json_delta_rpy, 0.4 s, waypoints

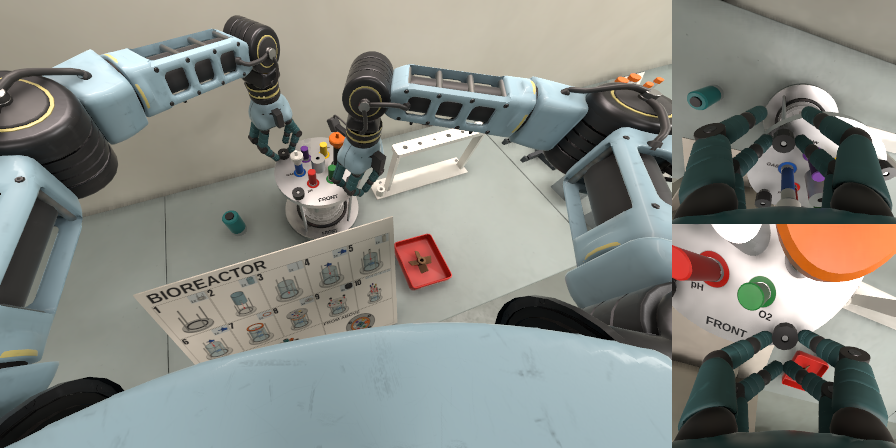R 438 -114 200, -1 -1 -100, 51 -86 0, 25, tips 18 -19 130, 19 22 131, -19 6 127, -19 -9 127. L 582 49 200, 0 0 -100, 44 -90 0, 34, tips 18 26 131, 19 -25 131, -19 -21 132, -19 20 131. Base. Camera 119 -11 629, 47 -8 -88, -17 -99 0

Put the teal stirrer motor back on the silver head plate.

{"right": {"position": {"x": 0.2, "y": -1.2, "z": 9.4}, "rotation": {"roll": 0.0, "pitch": 0.0, "yaw": -0.3}, "grip": 0.31, "thumb": {"thumb_x": 1.1, "thumb_y": -6.3, "thumb_z": 0.5}, "index": {"index_x": 0.0, "index_y": 3.4, "index_z": 0.0}, "middle": {"middle_x": 0.0, "middle_y": 17.7, "middle_z": 3.9}, "ring": {"ring_x": 0.0, "ring_y": -14.0, "ring_z": 3.1}}, "left": {"position": {"x": -0.3, "y": 0.3, "z": 11.5}, "rotation": {"roll": 0.0, "pitch": 0.1, "yaw": 0.3}, "grip": 0.48, "thumb": {"thumb_x": 0.0, "thumb_y": 9.5, "thumb_z": 0.0}, "index": {"index_x": 0.0, "index_y": -10.5, "index_z": 0.0}, "middle": {"middle_x": 0.0, "middle_y": -15.9, "middle_z": -1.0}, "ring": {"ring_x": 0.0, "ring_y": 15.8, "ring_z": 0.0}}, "base": {"forward": 0.0, "left": -0.1, "turn_left": 0.0}}
